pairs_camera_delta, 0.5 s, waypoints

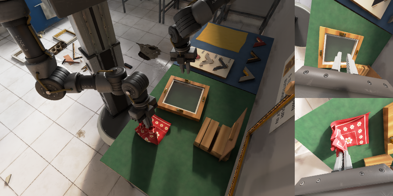R 7 114 699, 23 76 61, 66 -58 48, 4. L 187 -133 811, 27 64 72, 87 16 -47, 16. Base. Camera 741, -5 -58 -81

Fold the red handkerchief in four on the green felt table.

R: position x=+35 y=-12 z=+71 rotation rx=-0.8 ry=-1.6 rz=+2.0 grip=+2 | L: position x=+0 y=+0 z=+0 | base forward=+0 left=+0 turn_left=+0.0
